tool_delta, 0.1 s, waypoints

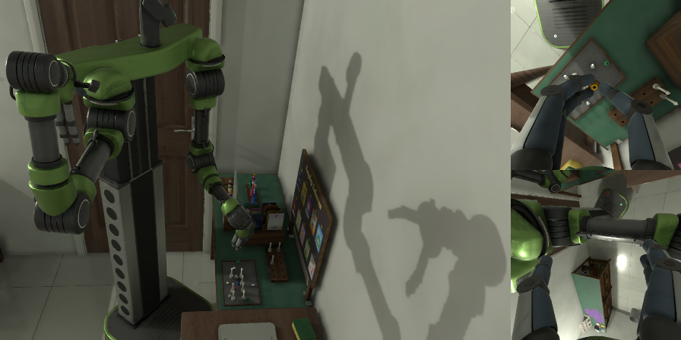R -394 497 908, 2 90 43, 8 43 -90, 126, tips 0 -75 146, 12 74 147, -12 74 147. L 53 1288 1292, -13 99 9, 68 2 74, 5, tips 0 12 146, 12 -10 147, -12 -10 147. Base. Camera 2165, 5 56 82, 100 -9 0

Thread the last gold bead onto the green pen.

R500500500500499500500 L556592455518502462495t500497499i500501500m500501500 B500500500
